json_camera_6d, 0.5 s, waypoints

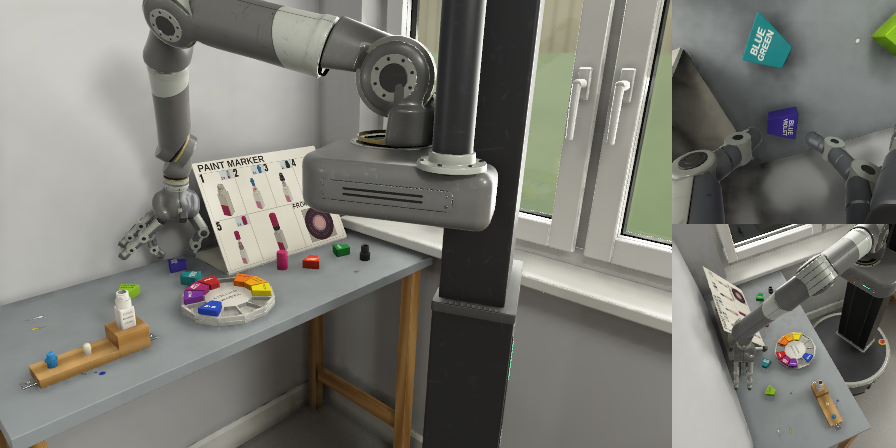R -412 66 1339, -13 89 44, -92 5 -39, 53, tips 0 -40 176, 30 125 157, 0 37 178, -30 124 157. Camera 541, 1 -95 -31
{"arm": {"position": [-0.412, 0.066, 1.339], "rotation": [0.373, 0.452, -0.810, -0.918, 0.054, -0.393], "gripper": 0.053, "thumb": [0.000, -0.040, 0.176], "index": [0.030, 0.125, 0.157], "middle": [0.000, 0.037, 0.178], "ring": [-0.030, 0.124, 0.157]}}

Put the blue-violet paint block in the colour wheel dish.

{"arm": {"position": [-0.411, 0.088, 1.346], "rotation": [0.374, 0.453, -0.810, -0.918, 0.053, -0.394], "gripper": 0.040, "thumb": [0.000, -0.033, 0.176], "index": [0.030, 0.124, 0.158], "middle": [0.000, 0.029, 0.178], "ring": [-0.030, 0.125, 0.157]}}
